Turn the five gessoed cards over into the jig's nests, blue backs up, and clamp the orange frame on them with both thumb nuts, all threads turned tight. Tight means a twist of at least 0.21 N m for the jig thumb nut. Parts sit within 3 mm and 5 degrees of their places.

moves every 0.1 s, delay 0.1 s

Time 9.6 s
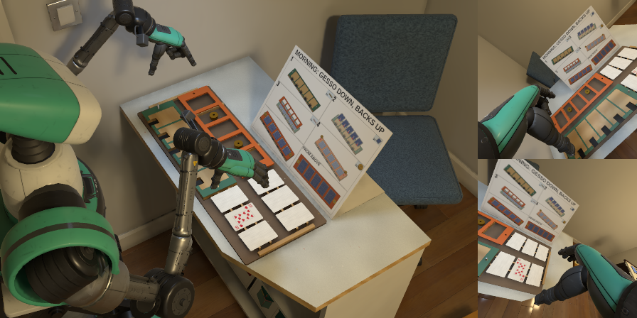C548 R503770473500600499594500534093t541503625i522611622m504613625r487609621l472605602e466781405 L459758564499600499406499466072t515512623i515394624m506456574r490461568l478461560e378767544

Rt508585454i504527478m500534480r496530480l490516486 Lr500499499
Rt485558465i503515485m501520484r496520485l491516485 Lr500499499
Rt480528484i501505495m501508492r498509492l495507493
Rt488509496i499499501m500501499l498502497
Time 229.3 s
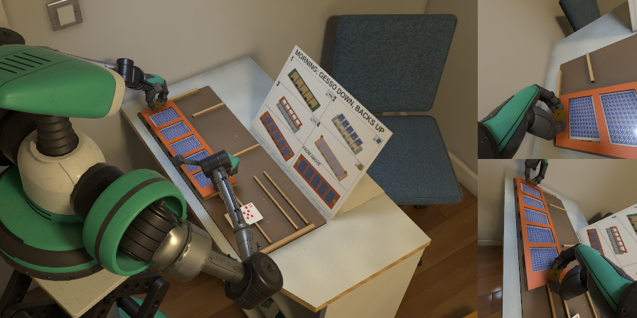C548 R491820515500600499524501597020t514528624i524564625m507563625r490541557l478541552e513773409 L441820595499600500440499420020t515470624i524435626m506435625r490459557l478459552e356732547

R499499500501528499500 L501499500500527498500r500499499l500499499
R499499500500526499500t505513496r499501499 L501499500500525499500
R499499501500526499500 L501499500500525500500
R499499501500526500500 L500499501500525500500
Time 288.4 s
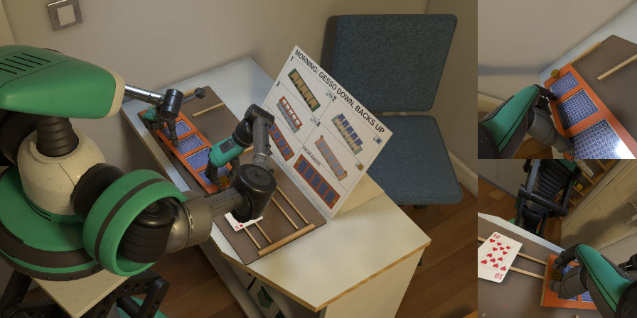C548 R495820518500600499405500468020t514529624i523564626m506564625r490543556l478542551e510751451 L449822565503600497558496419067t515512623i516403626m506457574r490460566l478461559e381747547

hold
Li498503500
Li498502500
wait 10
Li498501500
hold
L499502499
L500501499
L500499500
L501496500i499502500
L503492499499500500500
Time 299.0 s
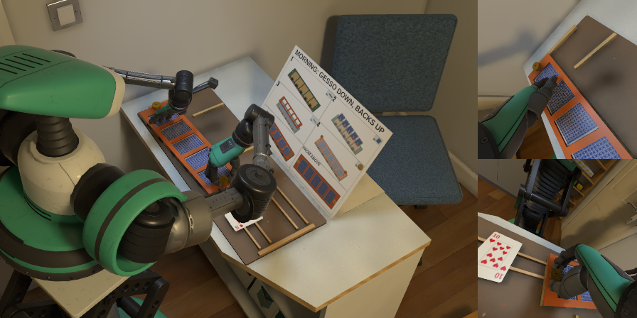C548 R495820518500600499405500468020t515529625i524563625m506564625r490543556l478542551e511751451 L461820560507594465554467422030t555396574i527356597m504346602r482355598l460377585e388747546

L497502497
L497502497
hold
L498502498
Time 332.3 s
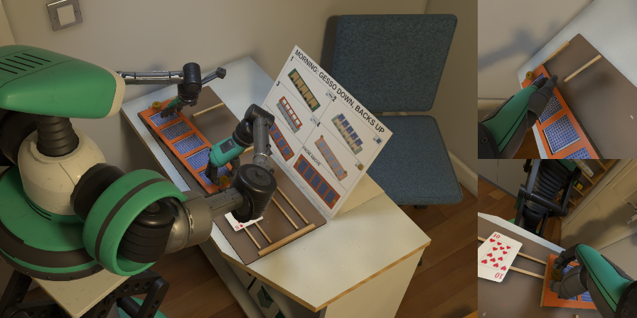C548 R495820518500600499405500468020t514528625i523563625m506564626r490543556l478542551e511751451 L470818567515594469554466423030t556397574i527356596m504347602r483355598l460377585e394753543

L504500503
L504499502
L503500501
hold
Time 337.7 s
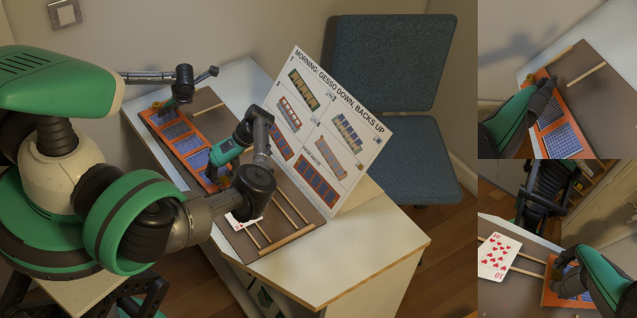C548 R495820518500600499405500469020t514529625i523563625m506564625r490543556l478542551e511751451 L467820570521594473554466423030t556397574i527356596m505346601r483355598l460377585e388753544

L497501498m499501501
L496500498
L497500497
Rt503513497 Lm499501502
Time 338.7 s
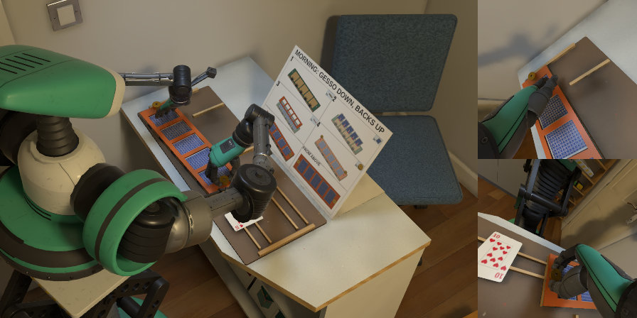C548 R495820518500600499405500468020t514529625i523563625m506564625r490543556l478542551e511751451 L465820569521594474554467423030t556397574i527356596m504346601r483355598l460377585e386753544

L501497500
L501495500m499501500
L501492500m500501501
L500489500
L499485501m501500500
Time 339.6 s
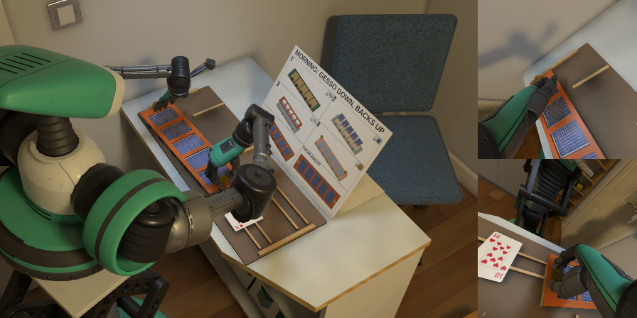C548 R495820518500600499405500468020t514529625i523563625m506564625r490543556l478542551e511751451 L465812570521594473554466423030t556397574i527356596m504347602r483355598l460377585e384751545

L497493503
hold
hold
hold
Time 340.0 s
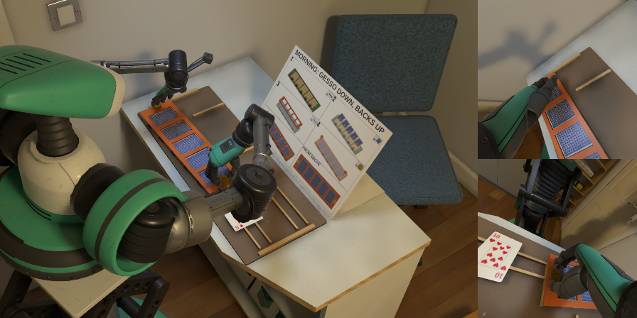C548 R495820518500600499405500468020t515529625i523563625m506564625r490543556l478542551e511751451 L463809572521594473554466423030t556397574i527356596m504347602r483355598l460377585e383749546

Li500501501
Lt514511507i500507508m500504504r500504504
Lt522538524i499517516m501516513r501529519l501511509
Lt508568541i498525520m502532520r504579515l507547519
L500499499t470586542i498524517m502535517r507595475l516577496
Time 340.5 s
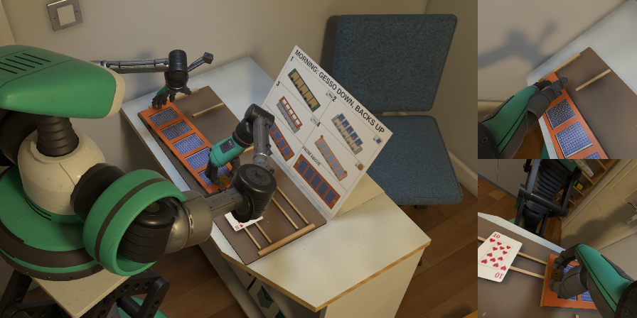C548 R495820518500600499405500468020t515529625i523563625m506564625r490543556l478542551e511751451 L463809572521594473554466423042t575420591i526369609m505358612r483376613l461386592e383749546

Lt441578524m501529509r506565451l516566467
Lt450548507i499513506r503523460l519528458
Lt473523498r501503485l507504479
Lt491508498r500501493l500500493
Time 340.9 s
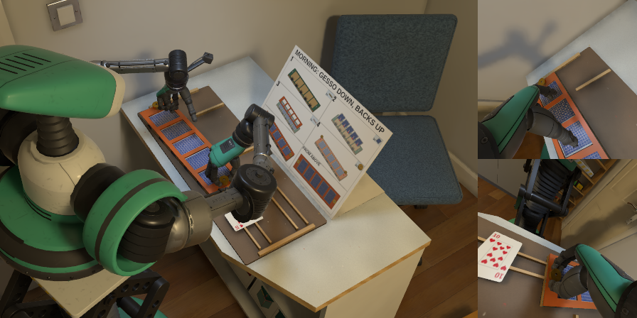C548 R495820518500600499405500468020t515529625i523563625m506564625r490543556l478542551e511751451 L463809571521594473554466423096t521507624i524392623m506393625r490460572l479461564e383749546

Lr500499495l500500497
L500500500500499500500t498495501i500508501m500504500
L500499500500498501500t499489501i500514501m500510500
L500498501501496502500t499489501i500515501m500513500
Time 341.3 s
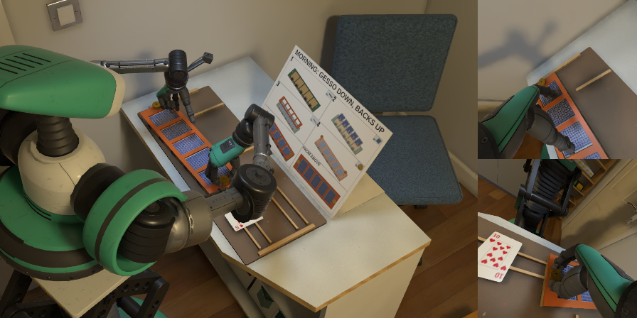C548 R495820518500600499405500468020t515529625i523563625m506564625r490543556l478542551e511751451 L463809572521594473554466423095t515508624i524400625m506396625r490460566l479461560e383749546

L498497502501493503500t500488500i500513500m500513500
L495497504502490503500t500489500i500512500m500512500
L491497508502487504500t500489500i500512500m500512500
L488497511503485505500t500489500i500512500m500512500
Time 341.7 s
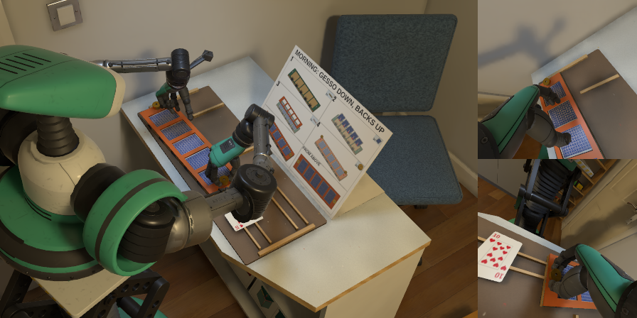C548 R495820518500600499405500468020t515529625i523563625m506564625r490543556l478542551e511751451 L462808573520595477563470429062t515493625i524418625m506413625r490459566l479461560e385749546

L485498514503484506500t500490500i500505500m500512500
L483499516503483507500t500491500i500504500m500505500
L481500518503483507500t500497500m500505500
L480501519503483507500t500497500
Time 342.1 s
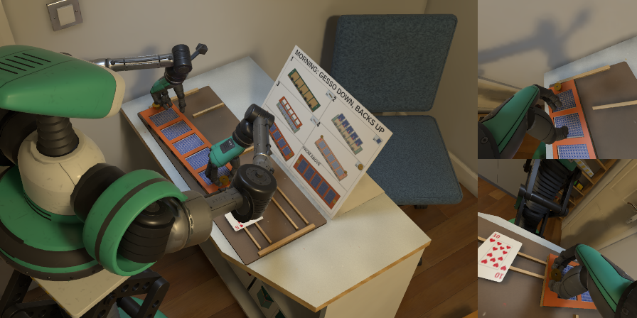C548 R495820518500600499405500468020t515529625i523563625m506564625r490543556l478542551e511751451 L456807578517597484578477442041t515482625i524426625m506425625r490459566l479461560e387748546

L479502520503483506500t500497500i500502500l500500499
L480502520503483506500t500499500i501500500
L481503518504483506500t500499500i500499500
L483503516504483507500i500499500e512496499
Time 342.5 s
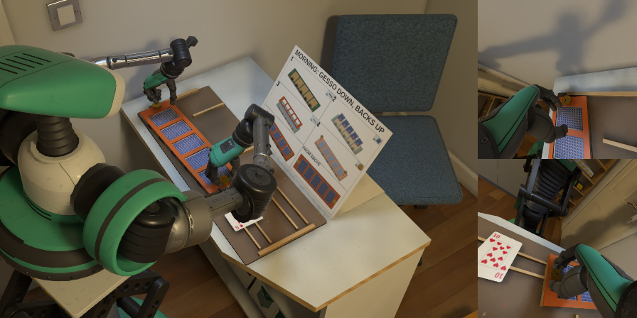C548 R495820518500600499405500468020t515528625i523563625m506564625r490543556l478542551e511751451 L448808586512599491591486462036t515479625i524428625m506428625r490459566l478461559e389748546

L486505514503484506500l500500501
L489504511502485506500
L492505508502487505500
L496504505502490504500
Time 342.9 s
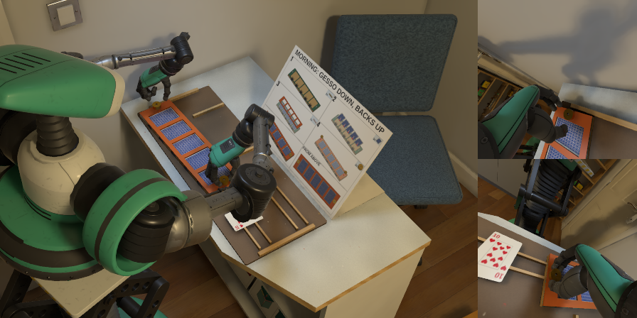C548 R495820518500600499405500468020t515529625i523563625m506564625r490543556l478542551e510751451 L441810593503600497599497485036t515479625i524427625m506428625r490459566l478461560e394747545

L498504502502494502500
L499502500501496501500
L500501500501498501500
hold
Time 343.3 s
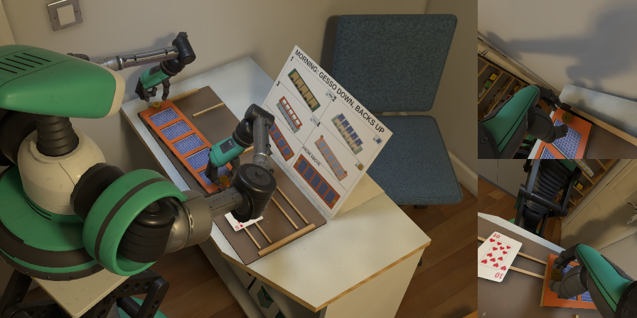C548 R495820518500600499405500468020t515529625i523563625m506564625r490543556l478542551e510751451 L440812594501600499600499494036t515479625i524427625m506428625r490459566l478461560e398748544

hold
hold
hold
L500506499t500498500i500501500
L500513499t500494499i500503500m500502500r500500499l501500499
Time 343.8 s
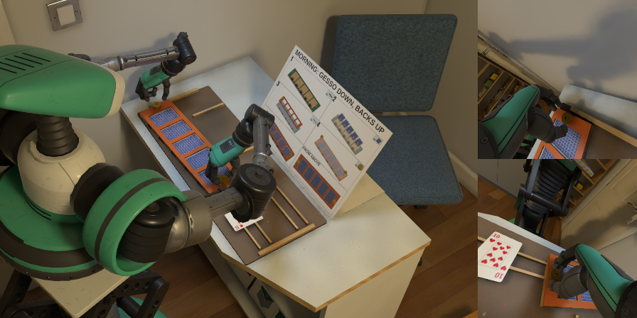C548 R495820518500600499405500468020t515529625i523563625m506564625r490543556l478542551e510751451 L440812594500600500600500494036t515479625i524427625m506428625r490459566l478461560e399748543

L500517499t500498500i500502500r500501500l501500500
L500515499m500501500
L500512500r500500501
L500509500t500501500
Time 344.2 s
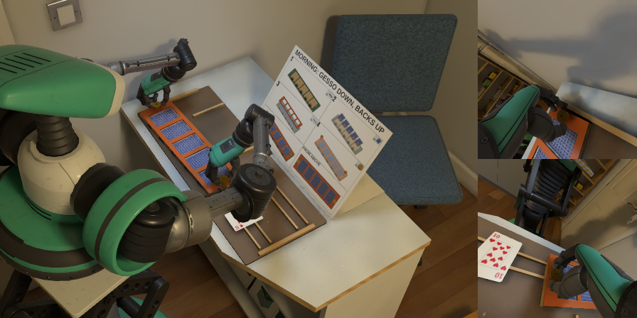C548 R495820518500600499405500468020t515529625i523563625m506564625r490543556l478542551e510751451 L440818594500600500600500494031t515476625i524430625m506430625r490460566l479461560e401750542

hold
hold
hold
L500500499500501499500t500497500i500503500m500502500
Lt500494500i500505500m500505500
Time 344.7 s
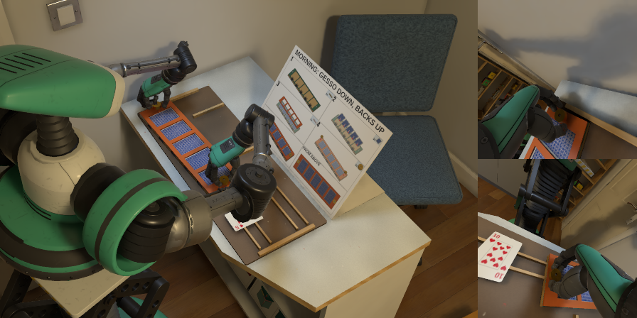C548 R495820518500600499405500468020t515529625i523563625m506564625r490543556l478542551e510751451 L440820594500600500600500494032t515477625i524430625m506430625r490460566l479461560e402750541

Li500505500
L501500500t500495500i500505500m500505500
Lt500500499i500501500m500505500
L501500500500502500500m500505500
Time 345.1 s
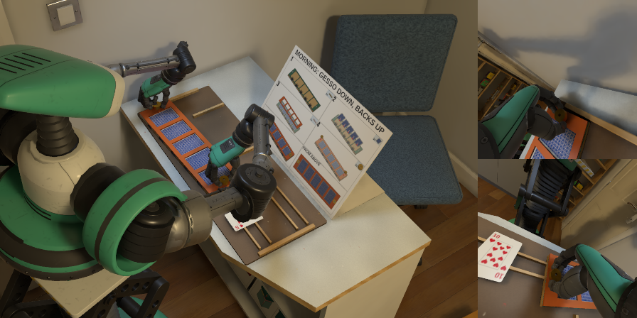C548 R495820518500600499405500468020t515529625i523563625m506564625r490543556l478542551e510751451 L440820594501600500600499493023t515473625i524434626m506434625r490460566l479461560e401751541

L500500500500513500500t501495499i499504499m500501499r500500499l500500499
L500500500500526500500t501489498i499507498m500502498r500500497l500500498
L500499499501541500500t501485497i499509498m500504498l501500497e459497512
L500499499501552500500t500490498i499506499m500503499r500500497
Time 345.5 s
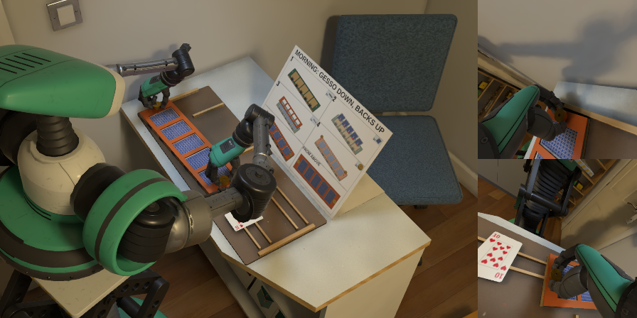C548 R495820518500600499405500468020t515529625i523563625m506564625r490543556l478542551e510751451 L440820594501600500597499476021t515471624i524434626m506436625r490460565l479461559e396751543

L500500499500558500500m500504499r500500497l501500497
L500500499500559500500t501490497i499508498m500505498r500500497
L500500498500559500500t501488497r500500497l500500498e448484503
L501500498500559500500m500506498r500500497l500500498
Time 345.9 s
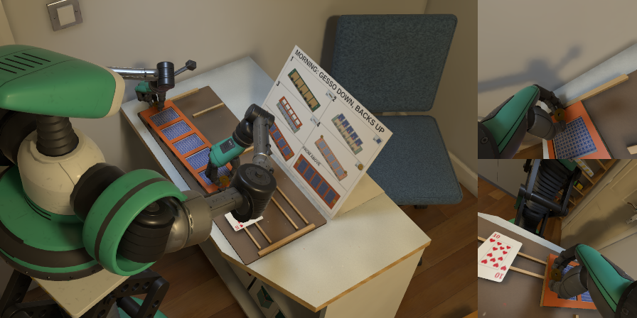C548 R495820518500600499405500468020t515528625i523563625m506564625r490543556l478542551e510751451 L440820594500600500554500416020t515470624i524434626m506436625r490460561l479461555e375748546

L501499498500559500500i498509497l500500498
L501499497500559499500t500489497r500499498l500499498
L502500497500555499500m500507497
L502500496499551499500e479482497
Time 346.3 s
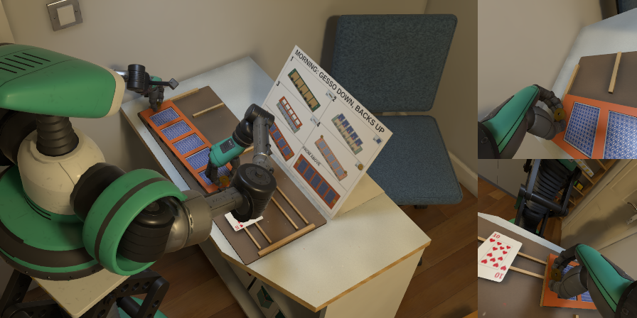C548 R495820518500600499405500468020t515528625i523563625m506564625r490543556l478542551e511751451 L440820594499600500476500403020t515469624i524433626m506435626r491460558l479461553e357741545

L502499497499544499500r499499499l500499499e491483501
Rt501513496 L502499497499537498500
L502499498500532498500
R500500500 L502499498500530499500t504490497r500499499l500499499
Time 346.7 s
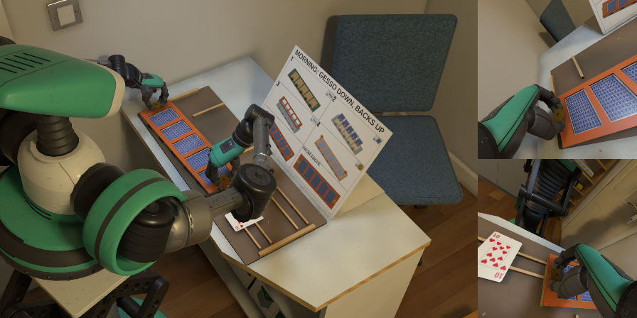C548 R495820518500600499405500468020t515528625i524563625m506564625r490543556l478542551e511751451 L440820594499600500427499431020t513469624i524434626m506434625r490459557l479459552e352735545

L502499499500530500500
L503499499499531500500
L503499499499525499500
L503499498499513499500
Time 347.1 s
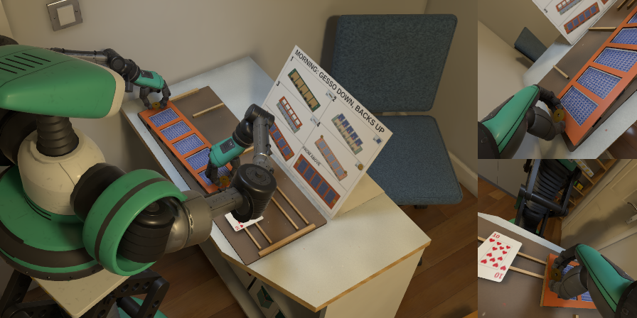C548 R495820518500600499405500468020t515528624i524563625m506564625r490543556l478542551e511751451 L440820594499600501404499473020t514471624i523435625m506436625r490458556l478458551e353736546

Lt504487497i499507499m500505498r500499499
hold
hold
L500499500500500500500
hold
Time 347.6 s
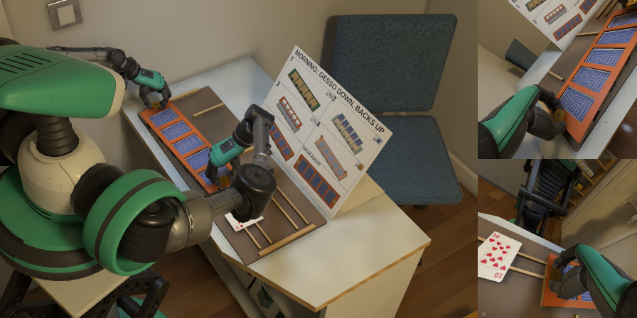C548 R495820518500600499405500468020t515528624i524563625m506564625r490543556l478542551e510751451 L440820594500600501401500484020t514471624i523436626m506436625r490457556l478458551e355738546

hold
L501500499
Lt502490497i499506498m500504498
L502499499499503500500t501496499i500502499m500502499
L503499498499506500500t500501500i500499500m500499500
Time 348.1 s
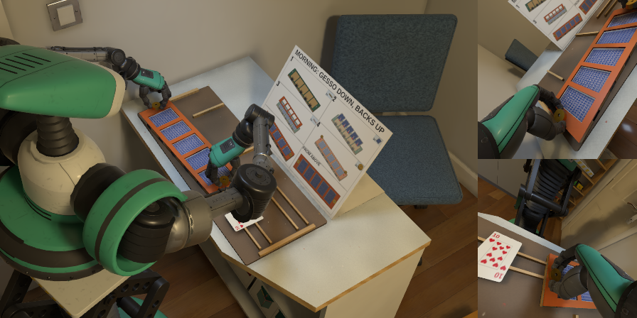C548 R495820518500600499405500468020t515528624i524563625m506564625r490543556l478542551e510751451 L440820594500600501401500484020t515471624i524435626m506436625r490457556l478458551e355738546

L503499497499495500500i500499500
L502499497499479500500t500501500i500498500m500498500
L501499498499470500500t501501500i500497500m500497500
L501499498499469500500t501503500i500494500m500495500r500500501l500500501
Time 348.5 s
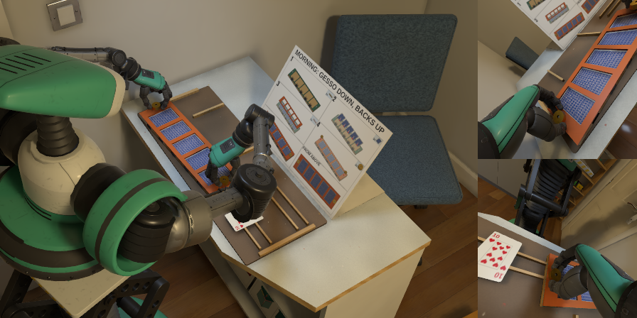C548 R495820518500600499405500468020t515528624i524563625m506564625r490543556l478542551e510751451 L440820594499600500403499476025t514474625i524434626m506435625r490457556l478458551e354737546

L501500499500470500500t501503500m500495500r500502504l500502504
L500500499500470500500t500502500i500498500m500498501r500503505l500501503
L501500499500466500500r500501506l501502505
L501499500500461500500r500500503l501500503
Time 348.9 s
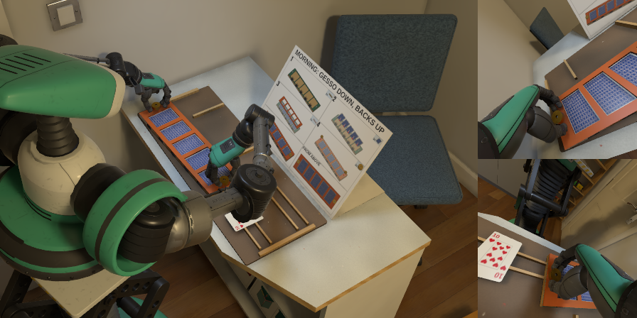C548 R495820518500600499405500468020t515528624i524563625m506564625r490543556l478542551e510751451 L440820593499600499421499439033t515477625i524429626m506429625r490459559l478460554e352735545

L501499500500456500500r500500502l500500503
L501500501500449501500m500500499r500500502l500500502
L502500501500443501500e535515506
L501500501500440501500m500501499r500500502
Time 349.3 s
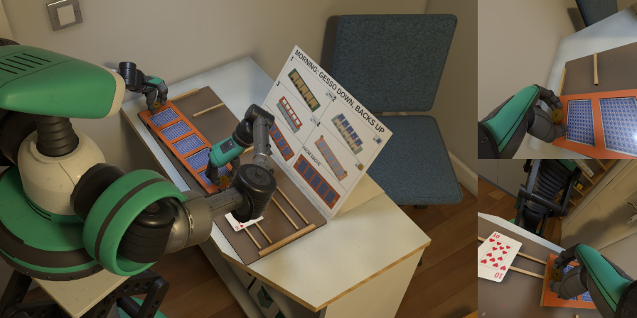C548 R495820518500600499405500468020t515528624i524563625m506564625r490543556l478542551e510751451 L441820593500600499469499405033t515477625i524429626m506429626r490460563l478460558e356739546

L501500501500439501500r500500502l501500501
L500501500499438502500e555516501
L501501500498438502500
L501499500499439501500m500501500
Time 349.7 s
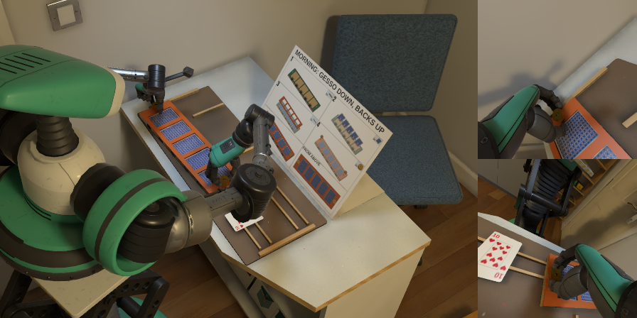C548 R495820518500600499405500468020t515528624i524563625m506564625r490543556l478542551e510751451 L441820593501600500549499413033t515477625i524429626m506429625r490459566l479460559e374746547

L501500499499441501500
L500500498499449501500
L500501498498461501500m500502500
L500500498499478501500
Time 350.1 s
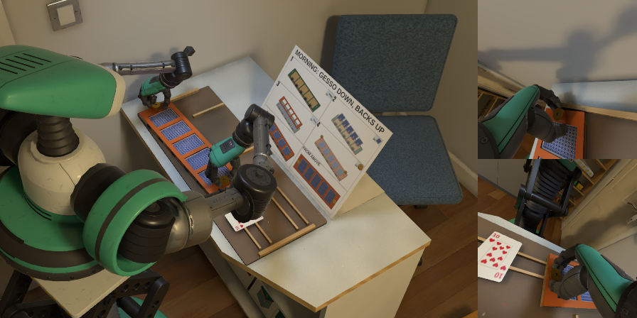C548 R495820518500600499405500468020t515528624i524563625m506564625r490543556l478542551e511751451 L441820594501600500597499474033t515477625i524429626m506429625r490459566l479460559e395750544

L500500499
L500499499500498500500
L500500500i500501499
hold
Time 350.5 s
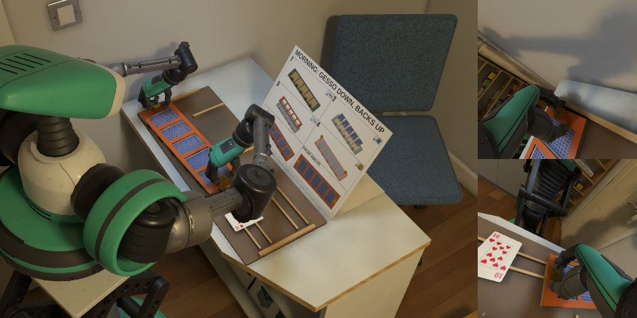C548 R495820518500600499405500468020t515528624i524563625m506564625r490543556l478542551e511751451 L441820593500600499600500494033t515477625i524429626m506430625r490459566l479460559e402750542

hold
L498499500500501500500t500494500i499500500
L496499501501501500500i500499500
Lt500494500
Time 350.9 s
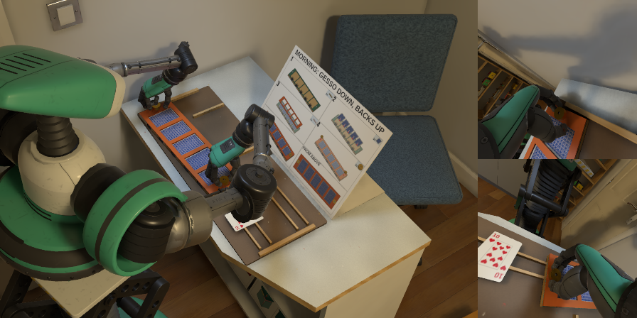C548 R495820518500600499405500468020t515528624i524563625m506564625r490543556l478542551e511751451 L441820593500600499600500494031t515476625i524429625m506430625r490459566l479460559e402750542

Lt500495500
Lt500498499i500501500m500501499
L499500500500502500500t501494498i500503500m500503499r500500499l500500499
L499500500500512500500t501490497i499505500m500505499r500500497l500500497e487497505
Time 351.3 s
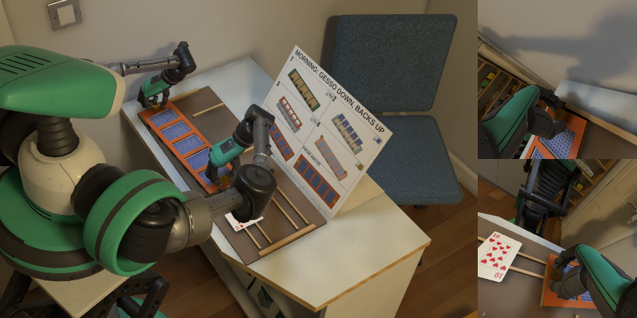C548 R495820518500600499405500468020t515528624i524563625m506564625r490543556l478542551e511751451 L440820593500600500600500493026t515471625i524429625m506431625r490459566l479460559e400750542

L499500500500526500500t501488497i499505499m500505499
L499500500500541500500t501488497i499504499m500505499r500500497l501500498
L498500500500552500500i500504499m500505499r500500497l501499498
L499500500500558500500l500500498e447488510
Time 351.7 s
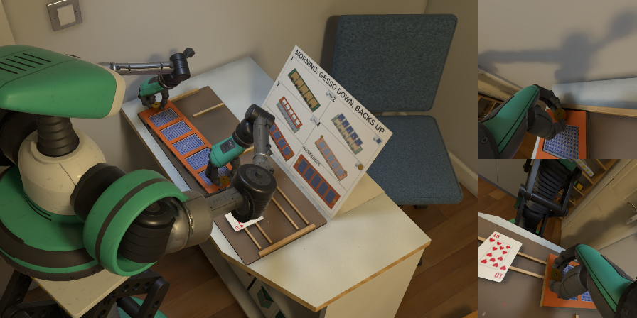C548 R495820518500600499405500468020t515528624i524563625m506564625r490543556l478542551e510751451 L440820593501600500589499454021t516469624i523432625m506433625r490460562l479460556e391749545

L499500500500560500500r500500497l500500498
L499500500500560500500t500488496l500500498
L500500500500560500500r500499497l500499498
L500500500500560499500e453482496
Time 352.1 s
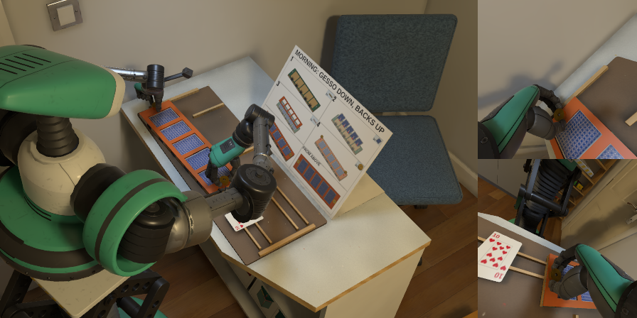C548 R495820518500600499405500468020t515528624i524563625m506564625r490543556l478542551e510751451 L440820594500600499528500404021t516469624i524432625m506434625r490460559l479460553e371744547

L500500500500560499500
L500499500500556498500t499489497m500505498r499499498l500499499
L501500499500552498500e479485497
L501500499500545498500
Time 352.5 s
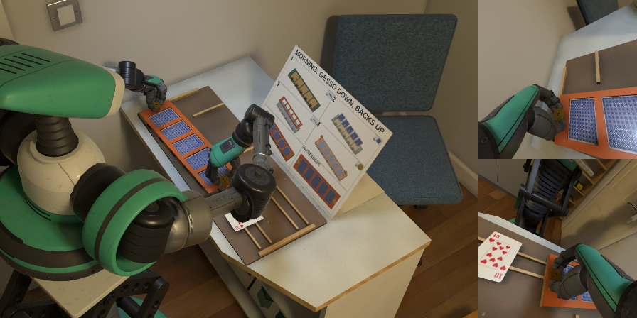C548 R495820518500600499405500468020t515528624i524563625m506564625r490543556l478542551e510751451 L440820594499600499452499412021t516469624i524432625m506433625r490458557l478458552e355738546

L502499499500537499500
L501499500500532499500
L501499500501530499500
L501499500501530499500
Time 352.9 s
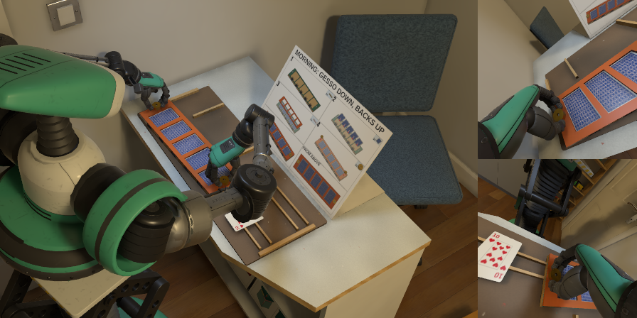C548 R495820518500600499405500468020t515528624i524563625m506564625r490543556l478542551e511751451 L440820594499600499415499447021t515469624i524433625m506433625r490458556l478458551e352734546

L502499500500530500500
L502499500500526500500
L501499500500515499500
L501499499
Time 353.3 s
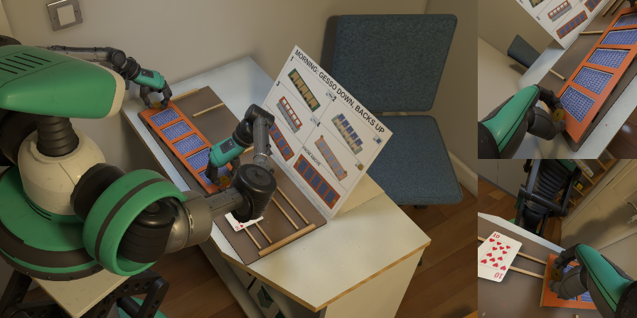C548 R495820518500600499405500468020t515528624i524563625m506564625r490543556l478542551e511751451 L440820594499600500402499479021t515469624i524433625m506433625r490458556l478458551e355736546

hold
hold
L501499499500504500500t501491498i500502500r500499500
L501499498500505500500t500497499i500501500m500502499
L500499498500494501500t500501500i500499500m500499500r500501500
